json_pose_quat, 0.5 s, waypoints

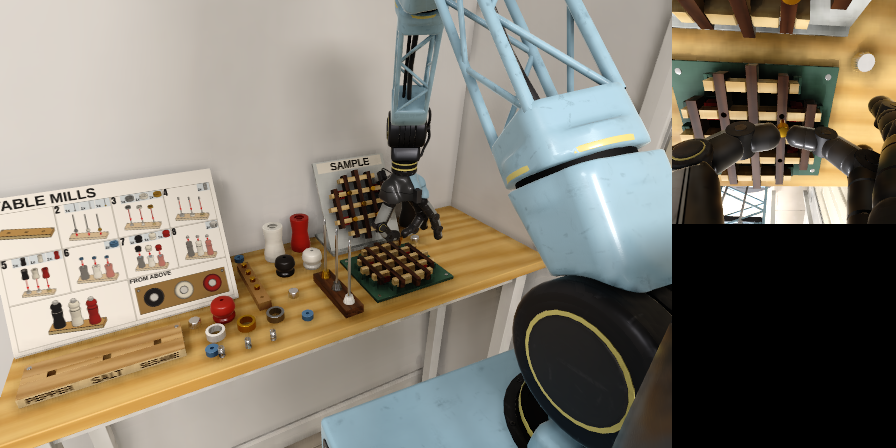R 685 -171 71, 2 -3 -100, 6 -100 3, 5, tips 0 -16 158, 30 95 176, 0 12 160, -30 95 176. Base. Camera -74 313 547, 83 -34 -44, -38 -93 -1
{"arm": {"position": [0.685, -0.171, 0.071], "rotation": [0.015, 0.999, 0.028, 0.008], "gripper": 0.005, "thumb": [0.000, -0.016, 0.158], "index": [0.030, 0.095, 0.176], "middle": [0.000, 0.012, 0.160], "ring": [-0.030, 0.095, 0.176]}, "base": [0.000, 0.000, 0.000]}

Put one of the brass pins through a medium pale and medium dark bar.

{"arm": {"position": [0.685, -0.170, 0.059], "rotation": [0.014, 0.999, 0.029, 0.008], "gripper": 0.000, "thumb": [0.000, -0.012, 0.155], "middle": [0.000, 0.006, 0.157]}}
